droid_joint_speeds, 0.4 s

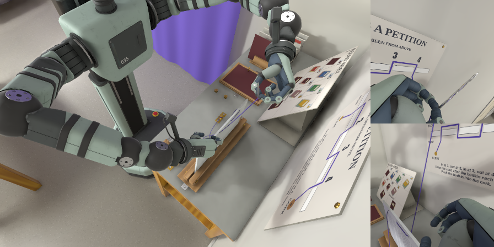R joints 126 38 36 96 -9 -27 -15, 539 -67 1047, -31 68 -66, 90 43 2, 10, tips 14 23 90, 15 56 91, 5 36 62, -9 34 56. L joints 113 29 86 70 23 -29 3, 616 -25 1257, -23 -93 -29, -97 21 7, 0, tips 14 -32 90, 16 -42 92, 6 -38 53, -9 -36 47. Torso joints 719. Base. Camera 678 -334 1620, -33 38 -86, 75 66 0

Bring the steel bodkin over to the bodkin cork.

[0.10, 0.17, 0.05, 0.39, 0.38, 0.27, 1.00, 0.87, 0.000, 0.000, 0.000, 0.000, 0.000, 0.000, 0.000, 0.000, 0.000, 0.000, 0.000, 0.000, -0.08, -0.23, -0.38, -0.35, -0.50, -0.43, -0.99, 0.99, 0.000, 0.000, 0.000, 0.000, 0.000, 0.000, 0.000, 0.000, 0.000, 0.000, 0.000, 0.000, 0.000, 0.000, 0.000, 0.000]
